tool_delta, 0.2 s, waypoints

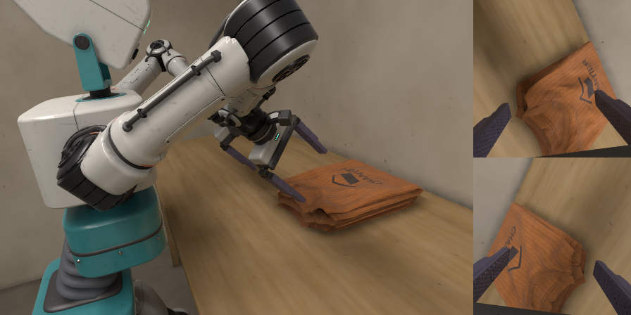R 149 305 720, 63 74 26, -52 64 -56, 128. L 65 308 931, 65 73 21, 75 -65 -7, 128. Base. Camera 1284, -3 32 95, 99 10 0

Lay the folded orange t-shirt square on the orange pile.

R505489490495494487500 L504511491505495513500
